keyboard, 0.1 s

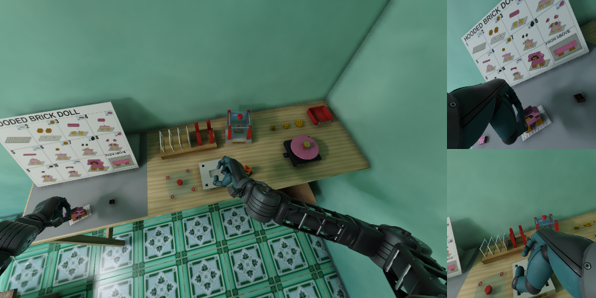R -27 596 246, -73 67 15, 21 0 98, 13, tips 18 27 106, 18 67 108, 7 43 74, -10 40 66. L -571 701 132, 0 100 0, 50 0 -87, 0, tips 18 -39 105, 20 -51 105, 6 -45 63, -10 -42 57. Base. Head -13 60. Camera 1516, 0 87 50, 100 0 0

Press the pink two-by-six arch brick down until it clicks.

L> r6 z3 thumb -1 3 1 index -1 -3 0 ring 0 -1 2
